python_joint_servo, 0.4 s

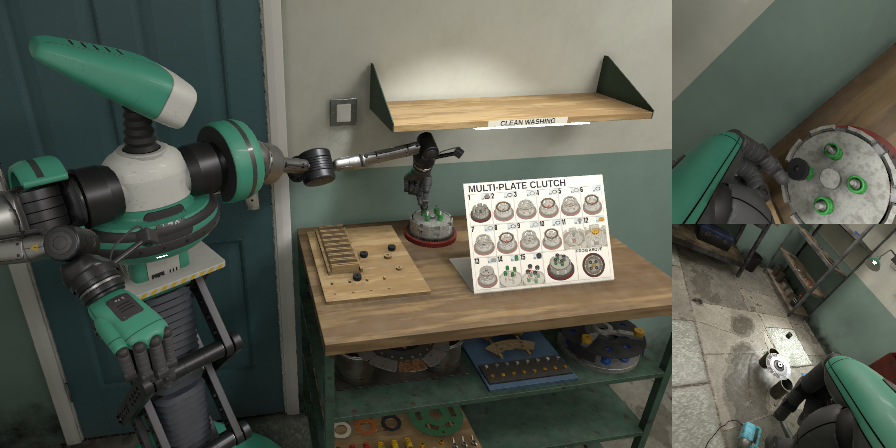R joints 112 71 -98 124 69 -63 48, 484 -202 278, 13 2 -99, 97 21 13, 5, tips 15 32 125, 16 61 126, 7 43 74, -10 40 66, -21 39 59. L joints -24 65 60 58 29 -100 86, 120 823 123, 17 -12 -98, 80 -57 20, 27, tips 15 -18 125, 15 -75 125, 7 -44 74, -10 -40 66, -21 -39 60. Torso joints 315. Base. Camera 1076 -389 801, -67 59 -44, 66 75 0
right.servo_j([1.960, 1.240, -1.703, 2.172, 1.206, -1.094, 0.831])
right.gripper.move(0.005)
right.move_thumb(0.015, 0.032, 0.125)
right.move_index(0.016, 0.061, 0.126)
right.move_middle(0.007, 0.043, 0.074)
right.move_ring(-0.010, 0.040, 0.066)
right.move_little(-0.021, 0.039, 0.059)
left.servo_j([-0.417, 1.129, 1.048, 1.004, 0.498, -1.745, 1.493])
left.gripper.move(0.027)
left.move_thumb(0.015, -0.018, 0.125)
left.move_index(0.015, -0.075, 0.125)
left.move_middle(0.007, -0.044, 0.074)
left.move_ring(-0.010, -0.040, 0.066)
left.move_little(-0.021, -0.039, 0.060)
torso.move(0.315)
base.move(0.000, 0.000, 0.000)

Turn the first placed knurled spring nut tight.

right.servo_j([1.960, 1.233, -1.702, 2.172, 1.203, -1.097, 0.837])
right.move_thumb(0.015, 0.033, 0.125)
right.move_middle(0.006, 0.043, 0.074)
left.servo_j([-0.377, 1.166, 0.990, 0.891, 0.514, -1.679, 1.469])
left.move_thumb(0.016, -0.018, 0.125)
left.move_middle(0.007, -0.044, 0.075)
